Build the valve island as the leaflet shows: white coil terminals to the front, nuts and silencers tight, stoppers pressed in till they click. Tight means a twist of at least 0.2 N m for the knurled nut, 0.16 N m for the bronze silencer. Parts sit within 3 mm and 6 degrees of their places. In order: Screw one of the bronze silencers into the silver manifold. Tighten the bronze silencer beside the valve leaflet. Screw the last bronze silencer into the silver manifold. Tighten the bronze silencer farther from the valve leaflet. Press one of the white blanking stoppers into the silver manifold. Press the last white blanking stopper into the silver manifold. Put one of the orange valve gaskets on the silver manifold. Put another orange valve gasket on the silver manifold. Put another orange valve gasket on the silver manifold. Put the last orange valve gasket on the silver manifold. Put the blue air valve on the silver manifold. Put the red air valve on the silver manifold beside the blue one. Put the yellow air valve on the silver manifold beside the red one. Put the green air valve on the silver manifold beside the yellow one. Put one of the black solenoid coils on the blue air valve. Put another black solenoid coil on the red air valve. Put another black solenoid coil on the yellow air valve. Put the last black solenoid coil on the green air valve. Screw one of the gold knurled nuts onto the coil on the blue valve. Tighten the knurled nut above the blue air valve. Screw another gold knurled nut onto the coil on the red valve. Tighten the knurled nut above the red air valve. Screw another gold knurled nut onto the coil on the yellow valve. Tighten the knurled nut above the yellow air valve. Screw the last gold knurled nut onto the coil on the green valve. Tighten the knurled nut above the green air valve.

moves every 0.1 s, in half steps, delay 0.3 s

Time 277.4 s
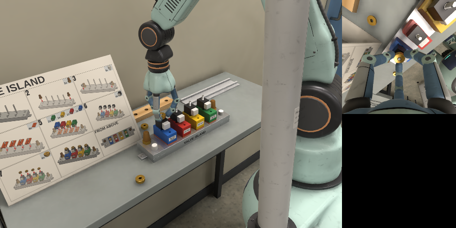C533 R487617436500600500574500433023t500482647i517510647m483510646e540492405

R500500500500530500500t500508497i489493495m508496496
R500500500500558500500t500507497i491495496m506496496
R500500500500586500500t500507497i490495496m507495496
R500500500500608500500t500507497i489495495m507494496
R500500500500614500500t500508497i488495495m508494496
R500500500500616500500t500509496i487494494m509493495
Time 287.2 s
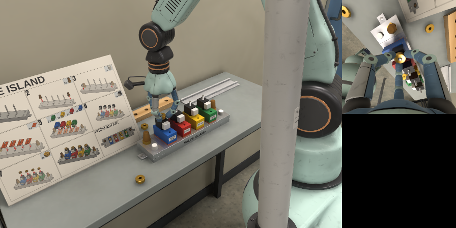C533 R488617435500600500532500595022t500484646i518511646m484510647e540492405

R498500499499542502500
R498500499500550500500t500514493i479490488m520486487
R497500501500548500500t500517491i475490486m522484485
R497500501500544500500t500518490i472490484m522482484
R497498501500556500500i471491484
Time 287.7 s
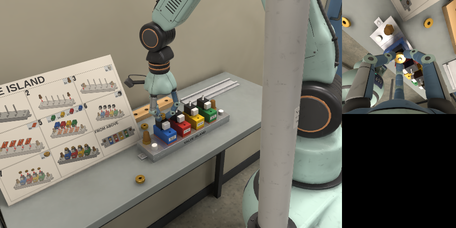C533 R488617435500600500555500584019t500484645i519508646m486510646e540492405

R497498503500572500500t500518490i470492483
R498500504500578500500
R499500502500576500500
R501500503500570500500i469494483m520483485
R500500504500564500500i467496483m518481485
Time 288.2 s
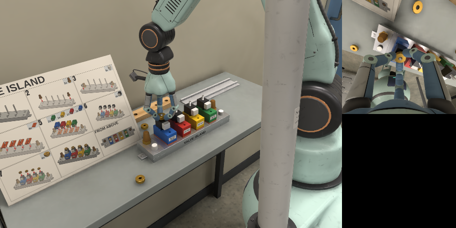C533 R488617435500600500590500543018t500485645i520506646m488509646e540492405

R500500504500552500500
R503500503500544500500i466499483m517479485
R504500502500534500500
R503500499500524500500t501519489i469503484m518475483
R503500499500514500500i469505485m518474483
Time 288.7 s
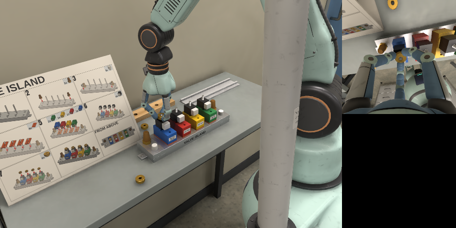C533 R487618435500600500599500488018t500485645i519502645m488512646e540492405

R503500497498508499500t501518490i469506485m517472483
hold
R503500497t501518490i468508485m516471482
hold
Rt501518490m515469482
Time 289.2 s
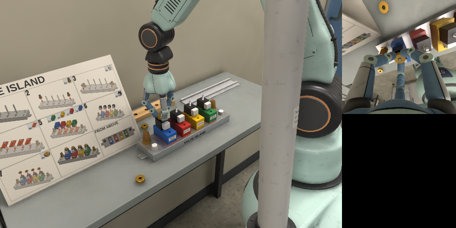C533 R487618436500600500596500473017t500485645i518501645m488513646e540492405

Rt501514492i475504489m514476486
Rt500505498i493500498m505493497
Rt500499500i501501500m499501500
Rt500497500i502502500m497502500
R503500499t500496500i503504500m495502500
Rt500493500i505507500m491501500
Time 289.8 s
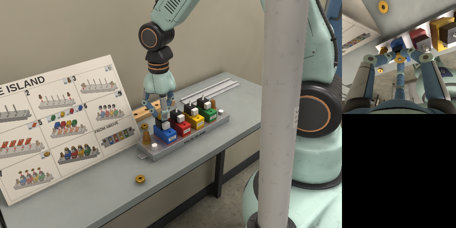C533 R487617435500600500596500473019t500484646i519500645m488513646e540492405

Rt500493500i504511501
Ri501509501m495499500
Rt500498501i499505501m497499501
Ri498502501
hold
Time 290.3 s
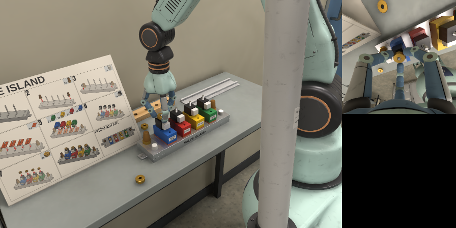C533 R488617435500600499596500472035t500475646i524510646m480514646e540492405

Ri499500500
hold
R500496500
R500484500
R499470497502494501500
R495470482502470501500
R489480467500442500500
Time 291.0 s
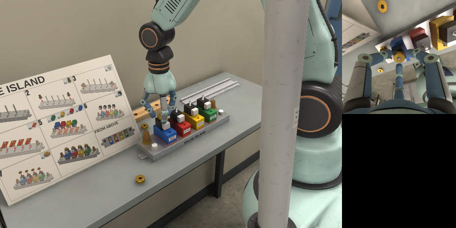C533 R488617435500600499596500472036t500474647i522513647m477514647e541492404

R481498450500420500500
R477512438500404500500
R476520430500396500500
R477524433500398500500
R477526433498396499500
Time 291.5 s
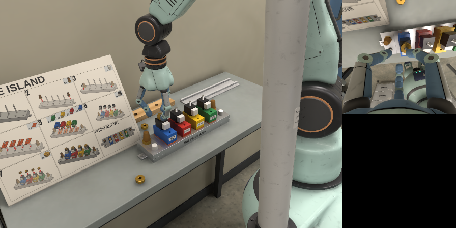C533 R484612426500600500598500522036t500474647i522513647m477514647e542490400

R476526435498400499500
R475530432497396501500
R476532435499396502500
R479534438499398502500
R481536444497404501500
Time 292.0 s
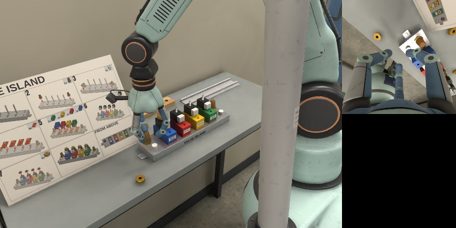C533 R478619408501600501536499593036t500474647i522513647m477514647e534492397

R485538459498418499500
R493538477500442500500
R497530492499470502500
R499520497499490502500
R500512500
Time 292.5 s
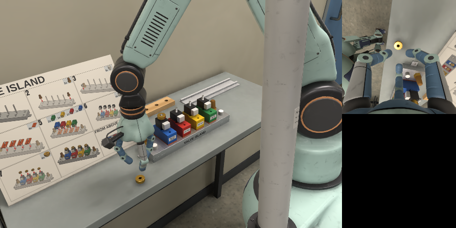C533 R473629393501600501450500587036t500474647i522513647m477514647e524497393

hold
hold
hold
hold
R500494500500490500500
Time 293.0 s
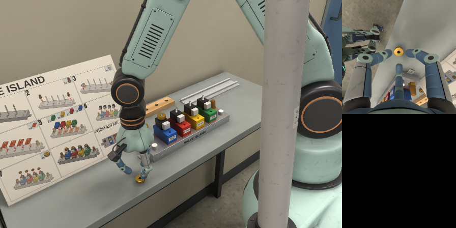C533 R472633393500600500443500582036t500474647i522513647m477514647e522499393

R499490502500482500500
R501494503500480500500
R503500503500480500500
R503504503500484500500
R501506503500490500500
R500504500500494500500
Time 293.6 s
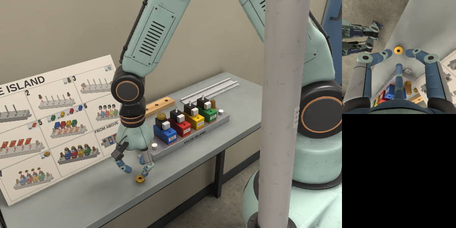C533 R473632393500600500431500573036t500474647i522513647m477514647e523498393

hold
hold
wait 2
R500496500
R500492500
R500498500
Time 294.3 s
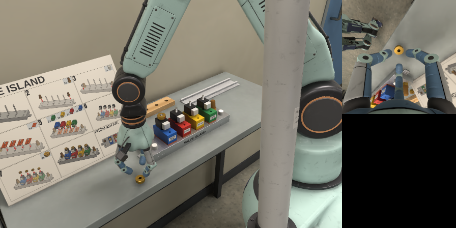C533 R473633393500600500428500569036t500474647i522513647m477514647e522498394

R500508500
hold
hold
hold
hold
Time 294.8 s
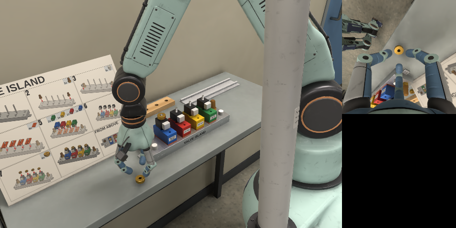C533 R473633393500600500428500569036t500474647i522513647m477514647e522498394

hold
R501512498
R502526496
R501532498
R500534500
R502526501
R500516500
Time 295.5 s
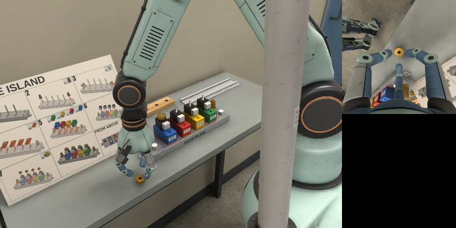C533 R473637393500600500428500569036t500474647i522513647m477514647e519501394

hold
hold
Rt500506500i496498500m505497500
hold
Rt500506500i496498500m505497500
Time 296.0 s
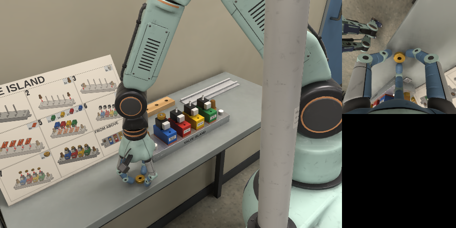C533 R473642393500600500428500569036t500474647i522513647m477514647e516503394

Rt500506500i496498500m505497500
Rt500506500i496498500m505497500
Rt500503500i496497500m505497500
Rt500503498i496498498m504497498
Rt500507496i492495496m508495495
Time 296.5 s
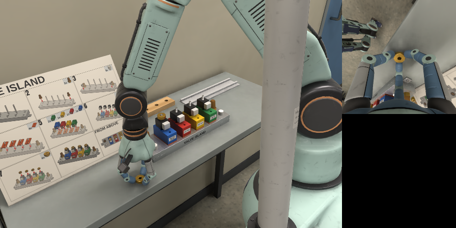C533 R473641393500600500428500569023t500482647i518510647m483510647e516503394

R500502500t500510495i489493494m512493493
hold
Rm511493494
hold
Rm510493494
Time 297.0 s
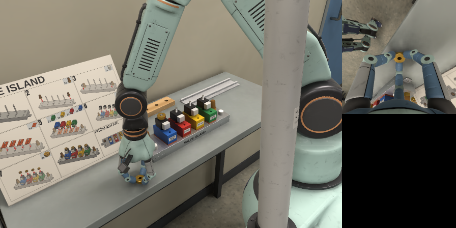C533 R473642393500600500428500569020t500483647i517510647m485509647e516503394

hold
hold
R500498500
R500494500
R500486500
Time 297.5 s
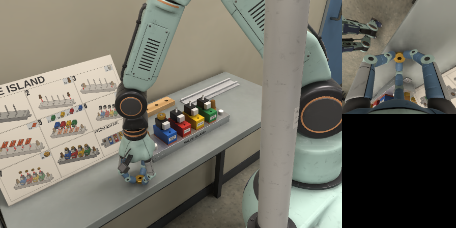C533 R473642393500600500428500569020t500483647i517510647m485509646e516503394

R500476500
R500472500
R500474500
R500486500
R500496500
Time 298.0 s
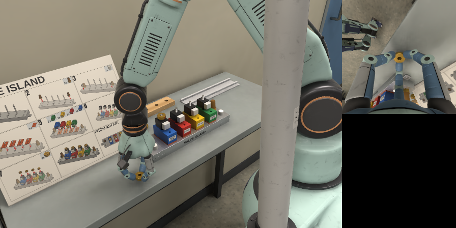C533 R473637393499600500428499569020t500483647i517510647m485509646e519500394

hold
hold
R501492503500482500500
R502484505500462500500
R507476514500438500500
R512470523500414500500
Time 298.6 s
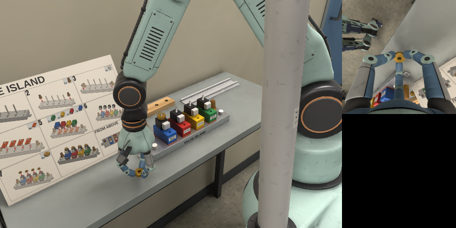C533 R473634393499600500424499565020t500483647i517510647m485509646e521499394

R517468531500402500500
R520472535501396498500
R519474537501394498500
R518476539500394500500
R518478539502394501500
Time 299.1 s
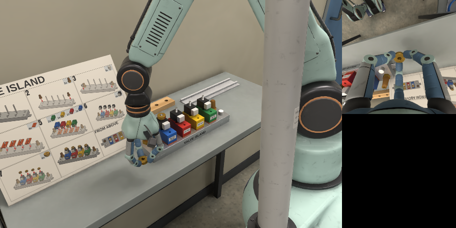C533 R477627400500600500401500490020t500483647i517510647m485509646e529495396

R520480539502392501500
R522480540500392500500i489493494m509493495
R520480539501394498500
R519480541502394501500
R520480539502396501500
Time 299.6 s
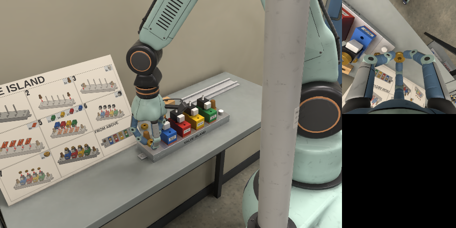C533 R482621411500600499456499410020t500483647i517509646m485509646e537491398

R520480539502398501500
R520480539502406501500
R525476548501438498500
R531470564501468498500
R540466579500488500500
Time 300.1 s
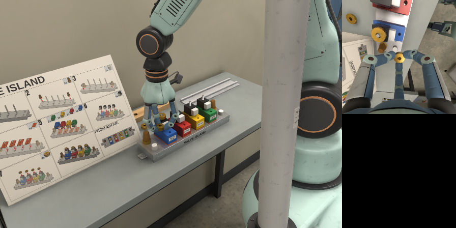C533 R488615422499600500549500413020t500483647i516509646m485509646e544489399

R544468585
R535488570503500499500
R523506547
R511516525
R503518508
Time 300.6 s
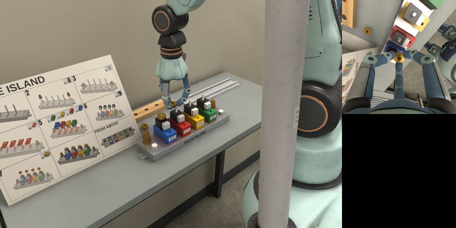C533 R498608442499600499562500421020t500483647i516509646m485509646e550488401

R502512501
R500504500
hold
hold
hold
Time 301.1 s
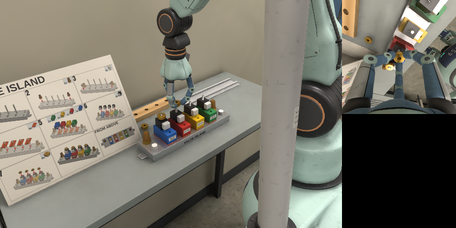C533 R499611445500600500562500421020t500483647i516509646m485509646e548489404

R498504499
R497508501
R497508501
R500508500
R501510498
R500510500
R500510500
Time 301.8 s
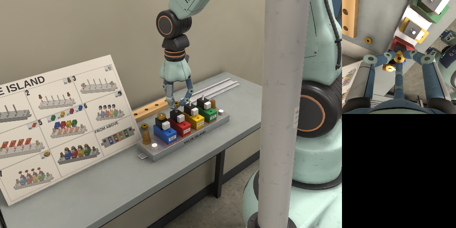C533 R499613445500600500562500421020t500483647i516509646m485509646e547490405

R500512500m509494496
R500510500
R500508500
hold
hold
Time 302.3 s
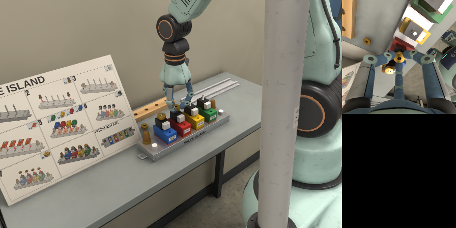C533 R499616445500600500562500421020t500483647i516509646m485509647e545491406

R500502500500530500500
R500502500500562500500
R500502500500588500500
R500502500498608499500
R501502498498616499500
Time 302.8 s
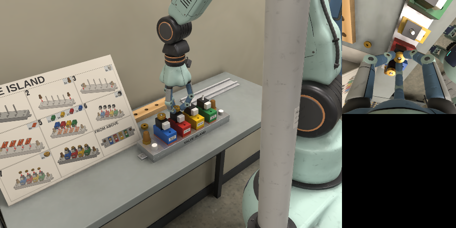C533 R499616445500600500543500409020t500483647i517509646m485509647e545491406

R501502498500616500500
R499502497500616500500
R499502497498618499500
R499502497498620499500
R499502497500616500500
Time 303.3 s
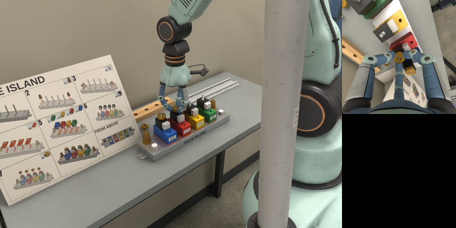C533 R499616445500600500442500418020t500482647i516509646m485509647e545491406

R499502497500618500500
R499502497500618500500
R499502497497618501500
R499502497497616501500i491494495
R499502497500618500500
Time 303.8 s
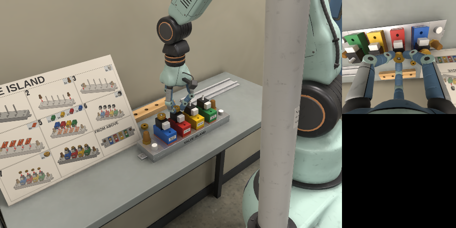C533 R499616445500600501401500516020t500482647i516509646m484508647e545491406

R497502497500616500500
R496502498500616500500
R498502499500618500500
R496502498499616502500
R496502498499616502500i492492496m511493495
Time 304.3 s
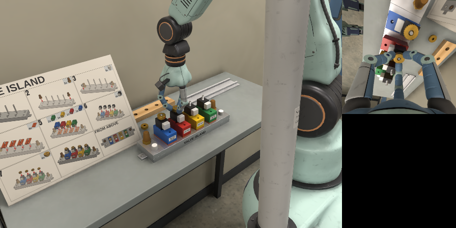C533 R499616445500600500471500596020t500483647i515509646m484509647e545491406

R498502499500618500500
R497502501500618500500
R496502500500618500500
R497502501500618500500i490493495
R497502501500616500500
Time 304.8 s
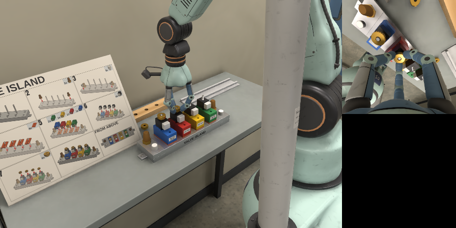C533 R499616445500600500572500569020t500483646i517509646m485510647e545491406

R497502501500612500500
R497502501500598500500
R499502502500578500500t500507497i492495496m507494496
R500502500500544500500t500502499i497498499m502498499
R500502500500518500500t500499500i501501500m499501500
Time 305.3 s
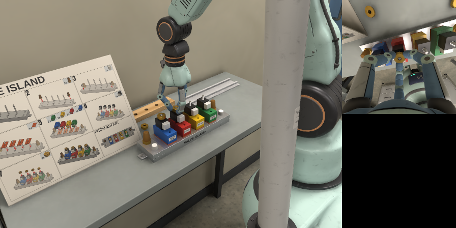C533 R499617445500600500596500472020t500483646i517509646m485510647e545491406

Rt500497500i503502500m497502500
Rt500495500i504503500m495502500
Rt500493500i505503500m494503500
Rt500495500i502502500m496502500
R500500500500496500500m498501500
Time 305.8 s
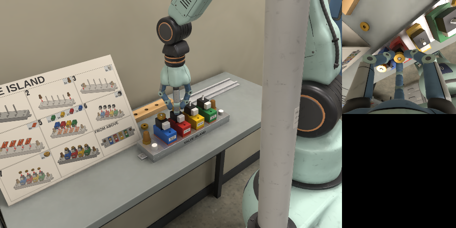C533 R499617445500600500589500453027t500480647i520511646m482511647e545491406

R500498500500472500500m499500500
R500496500500442500500
R500498500500414500500
R500500500500392500500
R500500500499386502500
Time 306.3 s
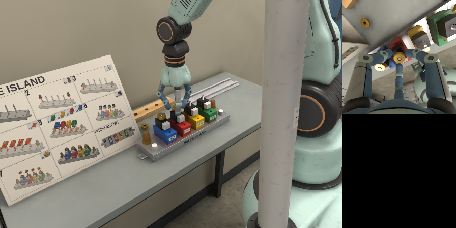C533 R499616445500600500597500474035t500475647i522513646m478513647e545491406

R500500500499384502500
R500500500500382500500
R500500500502384501500
R500500500500384500500
R500500500500384500500
